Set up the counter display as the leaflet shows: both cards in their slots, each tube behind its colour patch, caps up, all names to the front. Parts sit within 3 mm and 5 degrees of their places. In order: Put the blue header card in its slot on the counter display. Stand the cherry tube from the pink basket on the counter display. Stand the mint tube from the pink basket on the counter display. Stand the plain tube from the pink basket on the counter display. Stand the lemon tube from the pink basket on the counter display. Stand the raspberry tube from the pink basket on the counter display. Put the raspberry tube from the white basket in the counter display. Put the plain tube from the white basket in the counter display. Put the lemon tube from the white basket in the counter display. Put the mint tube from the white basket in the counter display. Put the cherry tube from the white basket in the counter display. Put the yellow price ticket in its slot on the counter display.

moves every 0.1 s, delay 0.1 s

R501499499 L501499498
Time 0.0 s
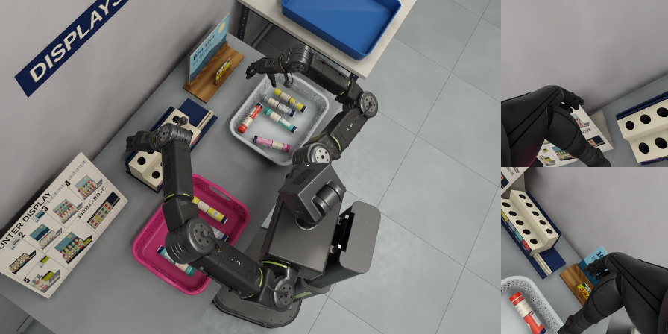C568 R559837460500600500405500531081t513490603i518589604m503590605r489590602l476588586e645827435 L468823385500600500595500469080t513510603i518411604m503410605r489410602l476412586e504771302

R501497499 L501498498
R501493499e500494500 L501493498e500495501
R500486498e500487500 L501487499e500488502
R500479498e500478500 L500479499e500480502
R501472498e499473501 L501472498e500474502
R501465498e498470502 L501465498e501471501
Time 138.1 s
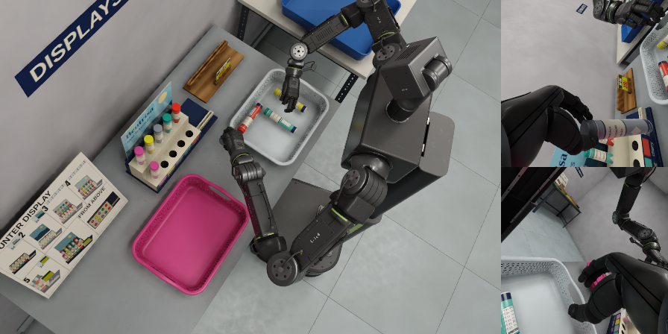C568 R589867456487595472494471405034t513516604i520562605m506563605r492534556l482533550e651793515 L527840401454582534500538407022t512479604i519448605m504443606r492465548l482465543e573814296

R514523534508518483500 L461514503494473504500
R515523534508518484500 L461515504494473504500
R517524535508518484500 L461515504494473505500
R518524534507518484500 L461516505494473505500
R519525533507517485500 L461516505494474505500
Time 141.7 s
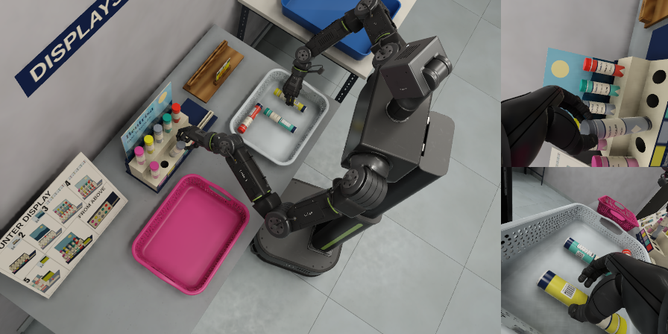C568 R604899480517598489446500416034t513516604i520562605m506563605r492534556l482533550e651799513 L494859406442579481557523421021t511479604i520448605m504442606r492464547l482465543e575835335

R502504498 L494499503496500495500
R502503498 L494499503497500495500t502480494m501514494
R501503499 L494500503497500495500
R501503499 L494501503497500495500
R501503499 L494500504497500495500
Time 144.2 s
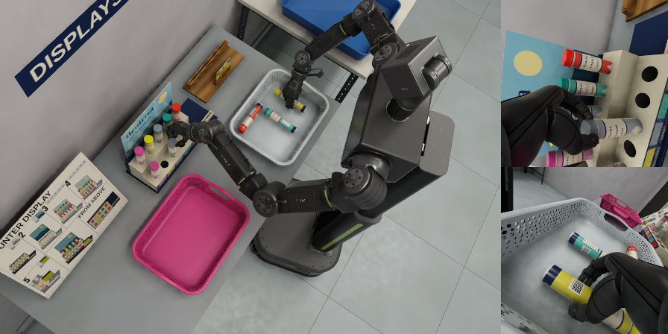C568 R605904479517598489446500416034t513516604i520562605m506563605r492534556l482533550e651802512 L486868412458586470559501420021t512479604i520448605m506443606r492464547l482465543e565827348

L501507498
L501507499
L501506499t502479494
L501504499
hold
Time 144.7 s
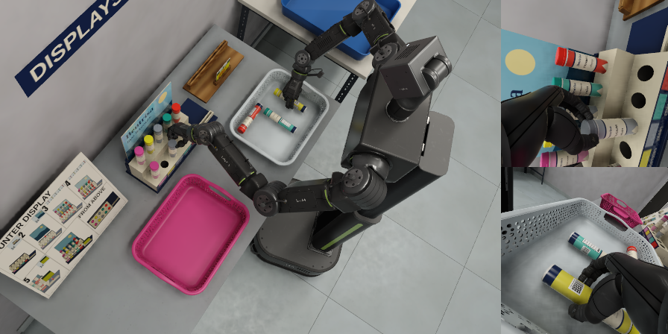C568 R605904479517598489446500416034t513516604i520562605m506563605r492534556l482533550e651802512 L486871412458586470559501420021t512479604i520448605m506443606r492464547l482465543e566827349

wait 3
L501500498
hold
hold
Rt500504500i500497500m499497500 Lt502486496i499503499m499510496
Rt500509500i500492500m499492500 Lt500497499i500501500m500502499
Rt500503500i499500500m500500501 L501499498t500501500i500499500m500499500
Rt501510498i499497499m500497499r500500498l500500499 L501496499t500501500i500499500m500499500
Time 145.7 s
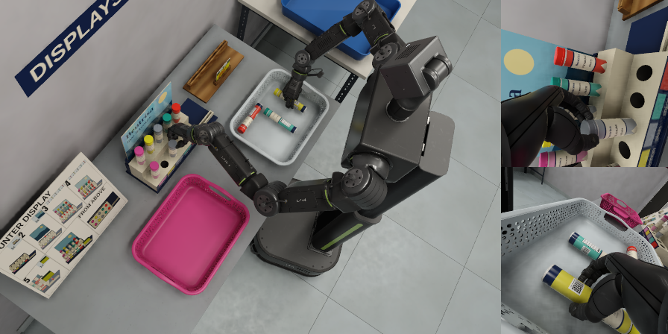C568 R605904479517598489446500416026t513520605i520558605m505558605r492534556l482533550e651802512 L486871411458586470559501420023t512481604i521448605m506442606r492464547l482465543e566828349

Rt502519494i499493498m500493497l500500498 L504485499501501500500t500502500i500498500m500498500e496498493
R500497499t502524492i499488497m500489496r500500497 L508473499501504501500t500502500i500497500m500498500
R500485499t502522492i499488497l501500498 L517461497502510502500t500506500i500491500m500494499r500500501l500500501
R499469498500499501500t502523492i498486497m499487496r500500498l501500498 L526455495504516502500t500510500i500486500m500490499r500503503l500501503
R497453494499496503500r500500498 L533456493505521503500t500511500i500485501m500489500r500501504l500501502
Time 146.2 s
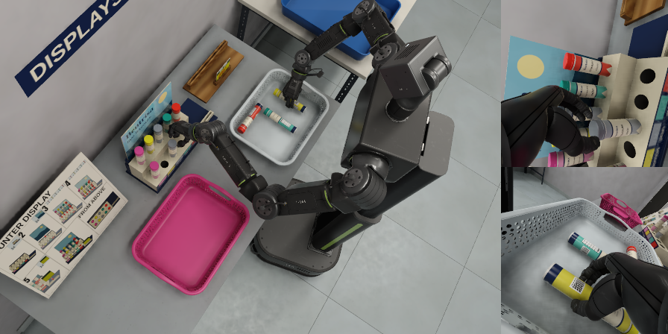C568 R604902479517598490446500416023t513523604i520559605m506559605r492534552l483533548e652800513 L488863412456586474555503416034t512485604i521441605m506437605r492464548l482465544e565828342

R494442488498491506500r500500498l500500498 L537459491505524503500t500507500r500502504l501501504
R492442481496486510500r500500498l500500498 L538462490505525504500i499495500m499497500r500500505
R490446476495483513500 L538465490506526504500l500501503
R489454473494480515500t502524491r499500498l500501498 L538467490506526504500r500500502l500501502
R489459472494479515500 L538469490506526503500r500500501l500500501
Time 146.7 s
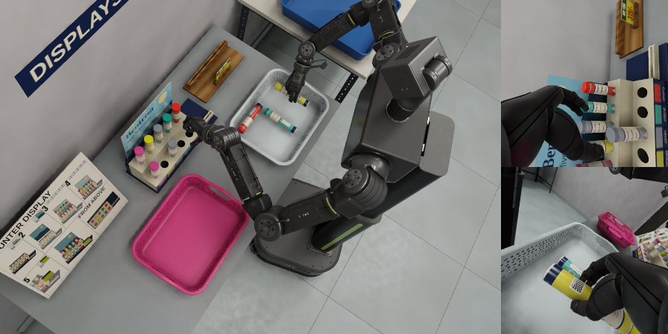C568 R601882474508599488459492409023t513522604i519558605m505558605r492533550l483533545e657790516 L502848410446584495526511404054t512494604i520428605m505428605r492466554l482467549e567826324

R489464472494479515500 L538470490506526503500r500500501l500500501
R489466471494479515500r500501499l500501499e495495502 L537471490506526503500
R489468471494479516500 L537471490506526503500
R489470471494479516500 L536471490506526504500
R490471471494479516500 L536471490506526504500
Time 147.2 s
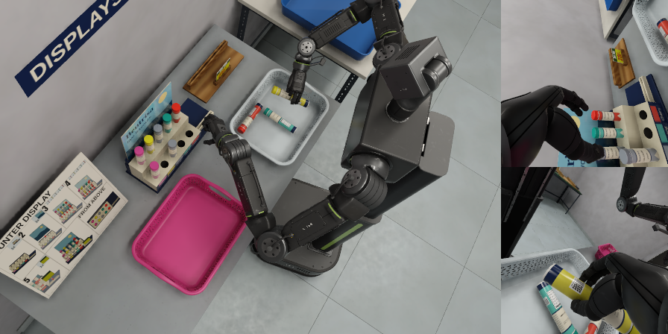C568 R596868463492598480489479403023t512523604i519558605m505558605r492534548l482534543e655788516 L516836407445581520492519402054t512494604i520428605m505428605r492466555l482467550e567819309

R489472471494479516500r500501499l500501500 L536472490506526504500
R490472472494479516500 L536472491506526503500
R489473472494479516500 L536472491506526503500
R489473472494479515500 L535472491506526503500
R489474472494479516500 L535473491506527504500
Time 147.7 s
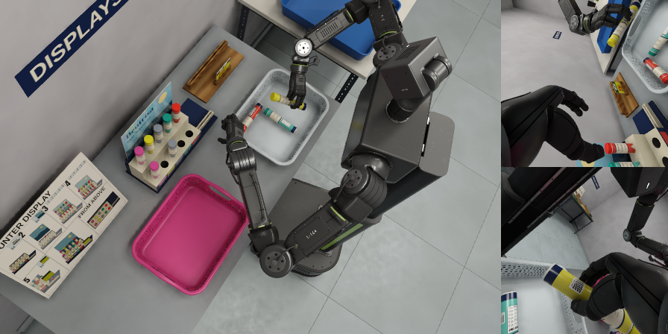C568 R592858452479593468521473406023t512523604i519558605m505558605r492535547l482535543e651790516 L530825405451576543459524412054t512494604i520428605m505428605r492466555l482467550e567810298

R489474472494479516500 L535473492506527504500
R489474472494479516500 L535473492506527504500
R489474472495479516500 L535473492506526503500
R489475472495479516500 L535473492506526503500
R489475472495479516500e471508494 L535474493506526503500
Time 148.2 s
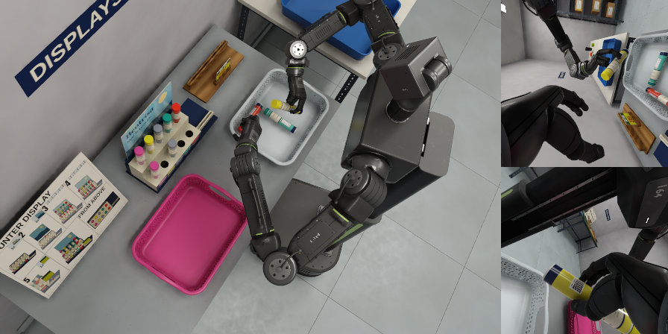C568 R587849442472585456549473417023t512523604i519558605m505558605r492535547l482535543e645793515 L542816403464571561433526431054t512494604i520428605m505428605r492466555l482467550e567806294

R488475471494479515500e469508494 L535474493507526504500
R488475471494479515500e467506493 L535475494507527504500
R488475471494479516500e467508491 L534476494507527504500
R488475472494479516500 L534476495506526504500
R488475472494479516500t501524491r500501500 L534478497506526504500
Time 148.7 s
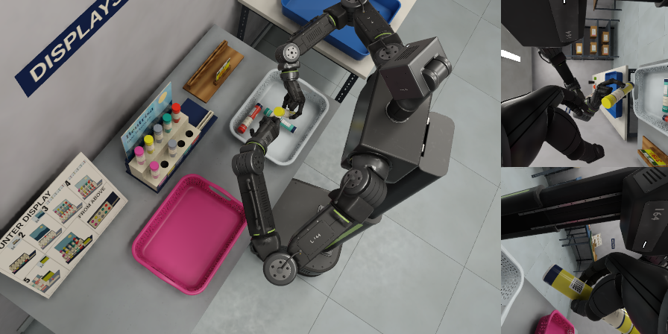C568 R583839430470575442575481437023t512523604i519558605m505558605r492535547l482535543e634796513 L556807401484564575413527459054t512494604i520428605m505428605r492466555l482467550e567806295

R489475474495481514500 L533482498505524503500
R490477476495483513500 L531487501505522503500
R491477478496486511500 L526498506504517502500
R493479481497488509500 L521507511503512501500
R496484486 L514509510502507501500
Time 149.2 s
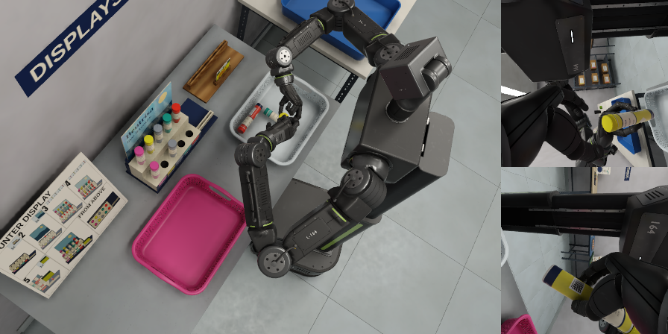C568 R578829419474565429591493460023t512523604i519558605m505558605r492536547l482535543e620798507 L569801402507558581403524491054t512494604i520428605m505428605r492466555l482467550e563809303

R498490492499496503500
hold
hold
R501499500
hold
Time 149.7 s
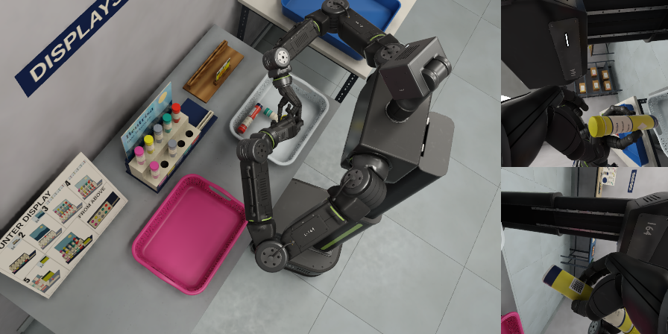C568 R577826417475563426594496465023t512523604i519558605m505558605r492536547l482535543e618798506 L572803404510557581403523496054t512494604i520428605m505428605r492466555l482467550e563811305

L501500500
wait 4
R502500500 L502499500
hold
hold
hold
L503504504499500500500t501497500i500503500m500503500
L505507508498500501500t501491500i500509500m500508500
L505509509497500501500t500488500i500512500m500512500
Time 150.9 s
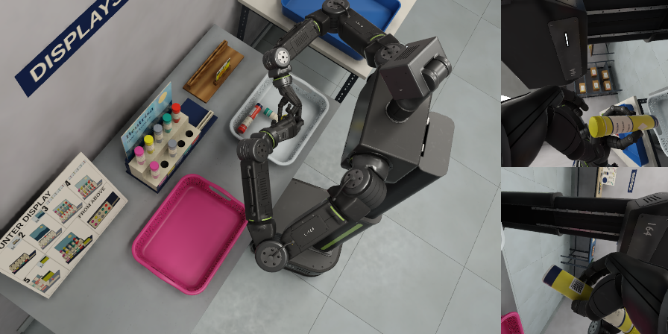C568 R577826417475563426594496465023t512523604i519558605m505558605r492536547l482535543e618798506 L572803404510557581403523496051t512493604i520429605m505429605r492466555l482467550e562811306

L504508507t500488500i500512500m500512500
Lt500490500i500512500m500512500
Lt500490500i500505500m500505500
Lt501498499i500501499m500501499
Lt502489497i499504498m500504497r500500498l501499498
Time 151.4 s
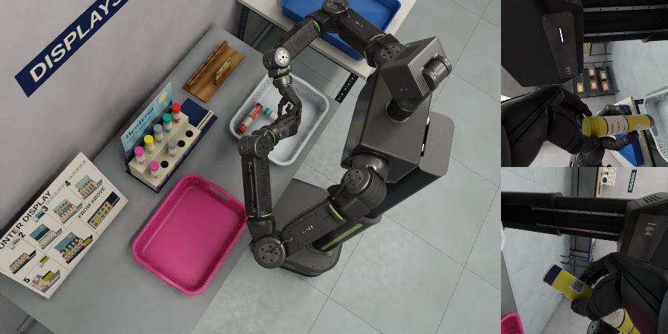C568 R577826417475563426594496465023t512523604i519558605m505558605r492536547l482535543e618798506 L573806407510559580403522495026t512481605i520442606m505442606r492466555l482467550e562812307

Lt502482494i499509497m500509496
Lt502480494r500500497l501500498
Lt502480494i499511497m500511496l500500498
Lr500500498l500500498
Rt501518494i500490497m500491497 Lr500500498l500500498
Rt500506499i500496499m500497499 Lr500500498l500500498
R502498500t500499500i500501500m500501500
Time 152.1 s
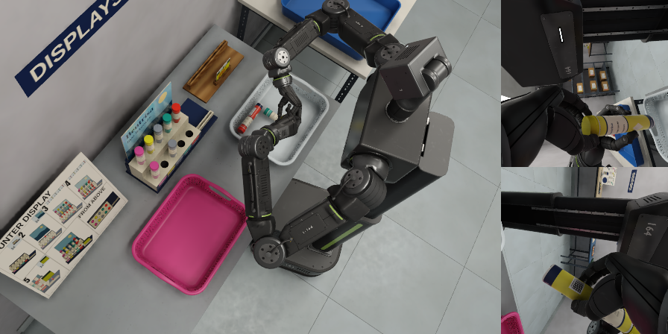C568 R577826417475563426594496465024t512522604i520558605m505558605r492536547l482535543e618798506 L573806407510559580403522495025t513480604i520443605m505443605r492466551l482467545e562812307

R502498501t500499500i499502500 Lr500500498l500499498
R502497503t500499500i499502500m500502500
R505493510500501499500t500499500i500502500m500502500
R509489518501503498500t500497500i500504500m500504500 L500501499500499500500t502480494m499510497r500499499l500499499
R512493524502508495500i500502500 L495506495500495500500
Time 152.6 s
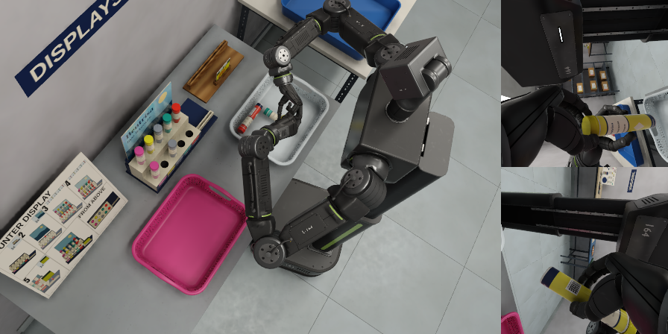C568 R578824419475563427593495464030t512519604i519562605m505562605r492536547l482535543e620797508 L573806407509559580403522495025t513480604i521443605m505443605r492466549l482465543e562812307

R513500526503513493500t500497500m500501500r500500501l500500502e531486516 L488512490499491499500
R513509523503517490500i501499500r500498505l500498504 L479517488499485498500r499499499
R511515520504520489500r500499504l501497504 L473519488499480497500
R510519517504521488500r500497504l501498504 L468520489499476496500e519494472
R509522515504521488500r500498503l500500502 L466520491499474496500e518494474
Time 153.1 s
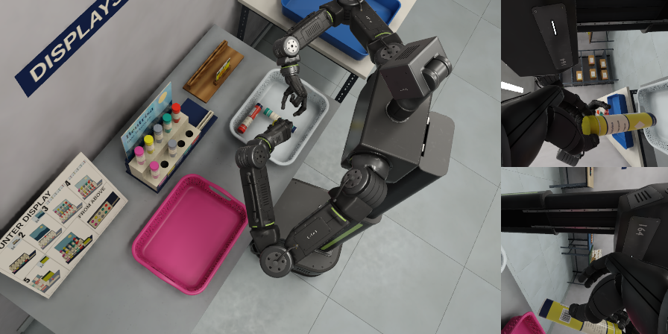C568 R582827428468570436582487444034t512516604i520562605m505563605r492534552l482533548e633793513 L564812403496560580406525476025t513480604i520443605m505443605r491465547l482465543e568812299

R509523514504521488500l500500502 L465520492499473496500e516493477
R509524514504521488500 L466519493499473496500
R509524513505521488500r500501501 L466518494499473496500
R509524513505521488500l500500501 L466518494499473496500
R509525512505521488500r500501501 L466518494499472496500
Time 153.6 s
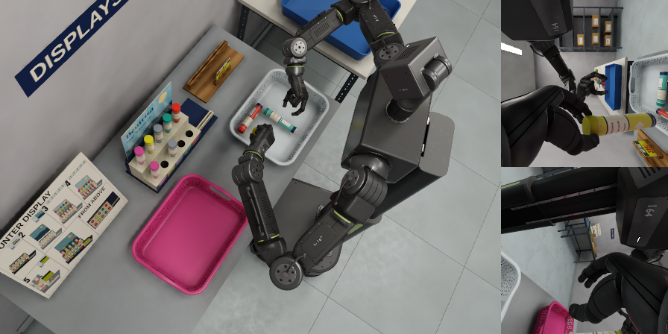C568 R584837434464579450560479423034t512516604i520562605m505563605r492533554l482533550e642791515 L550820400472562573422530445024t513480604i520443605m505443605r491465547l482465543e574810291

R508525512504521488500 L466518495499472496500
R508526512504521488500 L465517495499472496500
R507526512504522488500 L465517496499473496500
R508526511504522488500 L465517496499473496500
R507526511505521488500 L466517496499473497500
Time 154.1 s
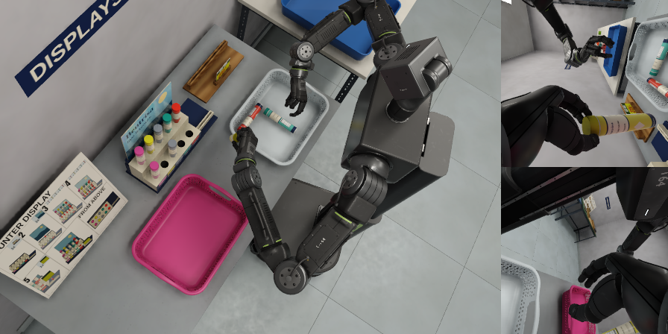C568 R587847440465587465532476408034t512516604i520562605m505563605r492534555l482533550e649790516 L535827398452566558449532420024t513480604i520443605m505443605r491465547l482465543e576809289

R507526511505521488500 L465517496499473497500
R507527511505521488500 L465517497499473496500
R507527511504521488500 L465517497500473496500
R507528511504521488500 L465517498500472496500
R507528511504521488500 L464518497499472496500
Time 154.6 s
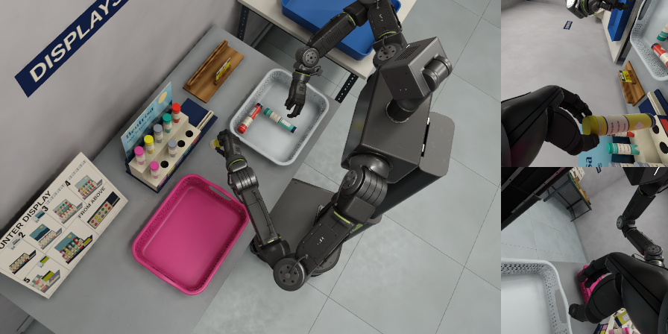C568 R589858444473594480502479402034t512516604i520562605m505563605r492534555l482533550e652790516 L521835396439570538481533408024t513480604i520443605m505443605r491465547l482465543e578816294

R507529511505521489500 L463518497499471496500
R507529511505521489500e498502499 L463519496499471496500
R506530511505521489500 L463519497499471496500
R505531511504522488500 L463519497499472496500
R505533511504522488500 L463520498498472496500
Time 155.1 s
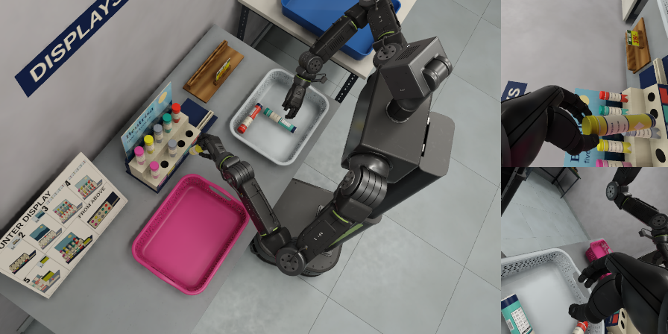C568 R592870449484598492472487405034t512516604i520562605m505563605r492534555l482533550e652791516 L506842394434574513517532407024t513480604i520443605m505443605r491465547l482465543e583831309

R505534510504521488500 L463520499498473496500
R506536510504519489500 L463520499498473497500
R505538508504516491500 L465521500499475497500
R504540507503513493500 L467521501499478497500
R503537504502509495500 L473522504499484498500
